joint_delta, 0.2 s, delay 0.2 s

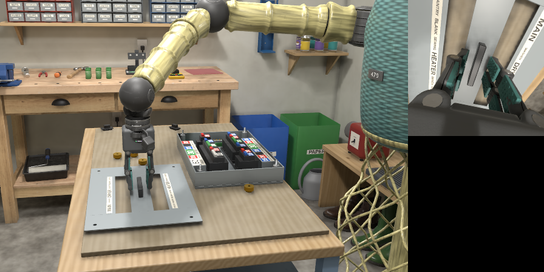R joints 96 21 63 76 -78 -67 -32, 874 -48 57, 0 0 -100, 99 -12 0, 36. Torso joints 749. Base. Camera 1054 1020 528, -30 -90 -31, -95 31 2

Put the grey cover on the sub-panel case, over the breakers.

R489499502496492505501500 T499 B500500500
